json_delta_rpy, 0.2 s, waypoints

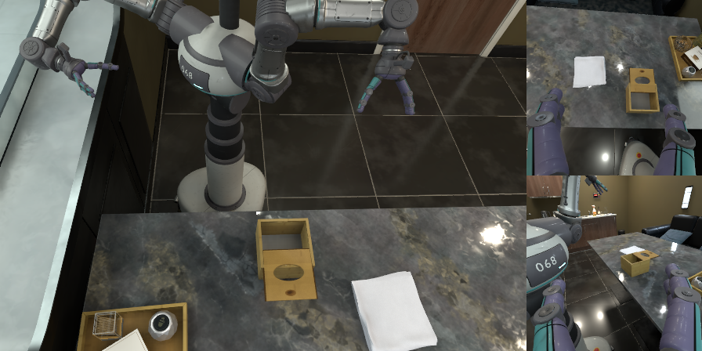R 321 -89 329, -36 93 -8, 93 36 2, 83, tips 0 -50 96, 8 49 97, -8 49 97. L 50 487 462, 51 46 -73, 67 -74 1, 83, tips 0 50 96, 8 -49 97, -8 -49 97. Camera 619 613 968, -46 -32 -83, -66 75 8

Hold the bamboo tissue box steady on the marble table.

{}
